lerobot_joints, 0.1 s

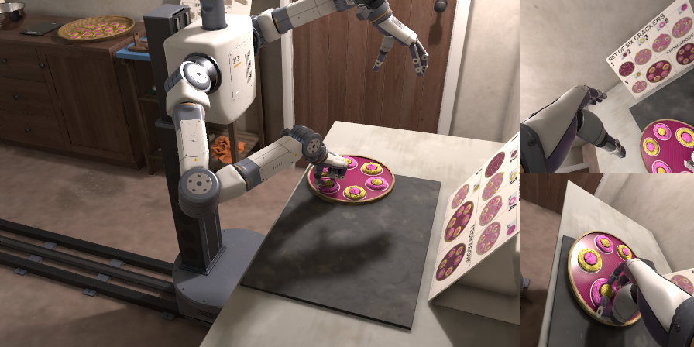R joints 42 53 -57 122 65 -60 -2, 444 -126 26, 0 1 -100, 50 87 0, 14, tips 18 26 107, 17 66 108, 6 45 62, -10 43 56, -22 41 51. L joints 113 14 -85 82 76 -90 68, 599 -15 356, 0 0 -100, -100 0 0, 96, tips 15 12 123, 21 -106 124, 4 -106 125, -13 -107 122, -28 -104 102. Torso joints 641. Base. Camera 781 -1352 894, -35 76 -54, 92 38 -6
{"right_j1.pos": 42.3, "right_j2.pos": 53.4, "right_j3.pos": -56.6, "right_j4.pos": 121.8, "right_j5.pos": 64.9, "right_j6.pos": -60.0, "right_j7.pos": -1.7, "right_grip.pos": 15, "right_thumb_x.pos": 17.7, "right_thumb_y.pos": 26.2, "right_thumb_z.pos": 106.9, "right_index_x.pos": 17.3, "right_index_y.pos": 66.1, "right_index_z.pos": 108.2, "right_middle_x.pos": 6.4, "right_middle_y.pos": 45.1, "right_middle_z.pos": 62.3, "right_ring_x.pos": -10.0, "right_ring_y.pos": 43.1, "right_ring_z.pos": 55.8, "right_little_x.pos": -21.8, "right_little_y.pos": 41.2, "right_little_z.pos": 50.7, "left_j1.pos": 112.6, "left_j2.pos": 13.9, "left_j3.pos": -84.8, "left_j4.pos": 82.0, "left_j5.pos": 75.9, "left_j6.pos": -89.7, "left_j7.pos": 67.5, "left_grip.pos": 100, "left_thumb_x.pos": 15.0, "left_thumb_y.pos": 12.0, "left_thumb_z.pos": 123.1, "left_index_x.pos": 21.1, "left_index_y.pos": -105.6, "left_index_z.pos": 124.2, "left_middle_x.pos": 4.0, "left_middle_y.pos": -106.2, "left_middle_z.pos": 125.3, "left_ring_x.pos": -12.6, "left_ring_y.pos": -106.9, "left_ring_z.pos": 121.5, "left_little_x.pos": -28.2, "left_little_y.pos": -104.4, "left_little_z.pos": 102.2, "t1.pos": 641.1, "forward.pos": 0.0, "left.pos": 0.0, "turn_left.pos": 0.0}

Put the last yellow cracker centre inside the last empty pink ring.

{"right_j1.pos": 42.1, "right_j2.pos": 53.4, "right_j3.pos": -56.7, "right_j4.pos": 121.8, "right_j5.pos": 64.7, "right_j6.pos": -59.9, "right_j7.pos": -1.7, "right_grip.pos": 14, "right_thumb_x.pos": 17.6, "right_thumb_y.pos": 26.2, "right_thumb_z.pos": 106.4, "right_index_x.pos": 17.8, "right_index_y.pos": 65.6, "right_index_z.pos": 107.7, "right_middle_x.pos": 6.5, "right_middle_y.pos": 44.3, "right_middle_z.pos": 62.8, "right_ring_x.pos": -10.3, "right_ring_y.pos": 42.6, "right_ring_z.pos": 56.0, "right_little_x.pos": -21.2, "right_little_y.pos": 40.8, "right_little_z.pos": 51.0, "left_j1.pos": 112.6, "left_j2.pos": 13.9, "left_j3.pos": -84.8, "left_j4.pos": 82.0, "left_j5.pos": 75.9, "left_j6.pos": -89.7, "left_j7.pos": 67.5, "left_grip.pos": 100, "left_thumb_x.pos": 15.0, "left_thumb_y.pos": 12.0, "left_thumb_z.pos": 123.1, "left_index_x.pos": 21.1, "left_index_y.pos": -105.6, "left_index_z.pos": 124.2, "left_middle_x.pos": 4.0, "left_middle_y.pos": -106.2, "left_middle_z.pos": 125.3, "left_ring_x.pos": -12.6, "left_ring_y.pos": -106.9, "left_ring_z.pos": 121.5, "left_little_x.pos": -28.2, "left_little_y.pos": -104.3, "left_little_z.pos": 102.2, "t1.pos": 641.1, "forward.pos": -0.2, "left.pos": 0.0, "turn_left.pos": 0.0}
